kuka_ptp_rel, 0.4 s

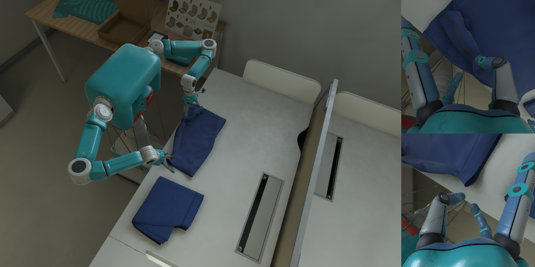R joints 56 86 -53 125 -74 62 -19, 386 -265 108, 5 44 -90, -37 -82 -43, 18, tips 0 -16 123, 96 0 108, 0 15 123, -96 0 109. L joints 86 51 -73 128 -97 87 99, 367 136 101, 13 -1 -99, 99 7 13, 36, tips 0 25 123, 96 0 109, 0 -24 123, -94 0 111. Torso joints 334. Base. Camera 776 -820 1392, -18 52 -84, 91 42 7

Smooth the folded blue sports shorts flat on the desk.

R: PTP_REL {A1 5.83, A2 -1.12, A3 -0.45, A4 1.68, A5 -1.82, A6 6.78, A7 17.01}
L: PTP_REL {A1 -1.84, A2 5.12, A3 1.05, A4 -3.43, A5 3.90, A6 -0.60, A7 -8.29}
L: GRIP(35.8)
